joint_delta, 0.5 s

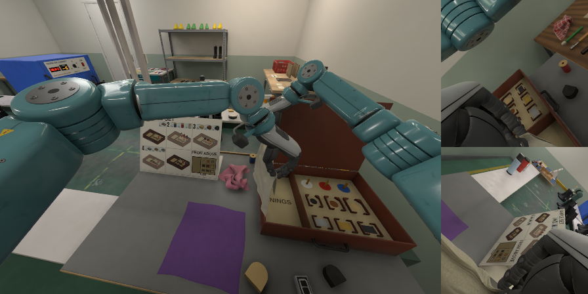R joints 92 23 -63 46 102 -87 -57, 599 -164 291, 0 0 -100, 16 99 0, 0, tips 15 35 124, 23 46 124, 4 47 125. L joints 108 2 -93 81 117 -55 -22, 400 -145 291, 0 0 -100, 10 99 0, 0, tips 15 -42 122, 20 -55 125, 4 -54 124. Torso joints 382. Base. Head 0 37. Camera 131 0 581, 80 0 -60, 0 -100 0

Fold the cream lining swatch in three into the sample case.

R495536511487499487475500t502514495i497491496m501496498 L493426503406516485458501t501492497i500508497m500501499 T502 E500500
